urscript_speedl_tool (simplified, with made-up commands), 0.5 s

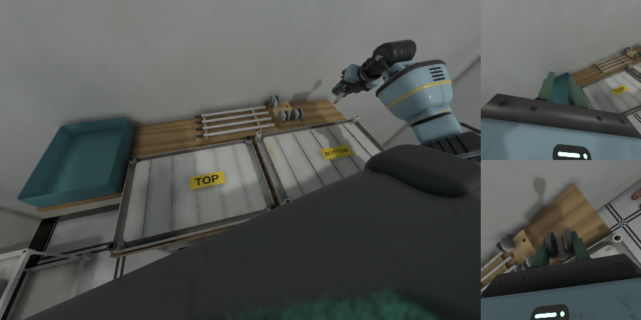R 411 370 614, -8 84 54, 97 20 -17, 38. L -494 -34 47, 0 34 94, 89 43 -16, 26. Base. Head -23 54. Camera 524, 0 81 58, 100 0 0

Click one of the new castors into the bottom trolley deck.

right: speedl(in_tool([0.013, 0.215, -0.002, -0.46, 0.22, 0.01]), a=5)
right: rq_move(189)
left: speedl(in_tool([0.000, 0.000, 0.000, 0.00, 0.00, 0.00]), a=5)
left: rq_move(195)
set_base([0.000, 0.000, 0.000])
set_head([0.00, 0.00])
